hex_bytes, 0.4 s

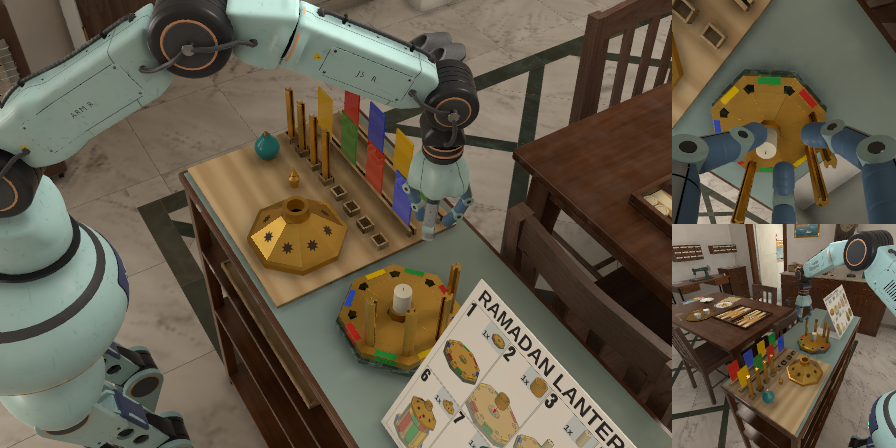R 149 865 795, 0 100 -1, 69 0 -72, 31, tips 0 -24 147, 20 12 146, -20 11 146. Base. Camera 1052, -1 74 67, 100 1 0

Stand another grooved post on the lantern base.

94A2947878077FD1BFC85800800800800800800800800800800800800
